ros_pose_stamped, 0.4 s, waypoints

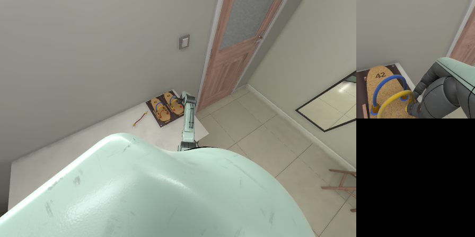R 567 475 892, -14 37 -92, 91 42 2, 1, tips 19 42 148, 21 70 150, 8 54 76, -14 51 67. Base. Head 43 60. Camera 79 45 1721, 37 34 -87, 68 -74 0
pose: {position: {x: 0.5666, y: 0.4751, z: 0.8922}, orientation: {x: -0.527, y: -0.825, z: -0.120, w: 0.164}}
gripper: {position: 0.0008}
thumb: {thumb_x: 0.0191, thumb_y: 0.0420, thumb_z: 0.1483}
index: {index_x: 0.0215, index_y: 0.0695, index_z: 0.1500}
middle: {middle_x: 0.0080, middle_y: 0.0542, middle_z: 0.0763}
ring: {ring_x: -0.0136, ring_y: 0.0513, ring_z: 0.0675}
base: {forward: 0.0000, left: 0.0000, turn_left: 0.000}
head: {pan: 0.742, tilt: 1.049}

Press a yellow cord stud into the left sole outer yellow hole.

pose: {position: {x: 0.5659, y: 0.4743, z: 0.8878}, orientation: {x: -0.520, y: -0.825, z: -0.151, w: 0.160}}
gripper: {position: 0.0000}
thumb: {thumb_x: 0.0213, thumb_y: 0.0609, thumb_z: 0.1422}
index: {index_x: 0.0245, index_y: 0.0516, index_z: 0.1431}
middle: {middle_x: 0.0080, middle_y: 0.0542, middle_z: 0.0761}
ring: {ring_x: -0.0136, ring_y: 0.0517, ring_z: 0.0675}
base: {forward: 0.0001, left: 0.0000, turn_left: 0.000}
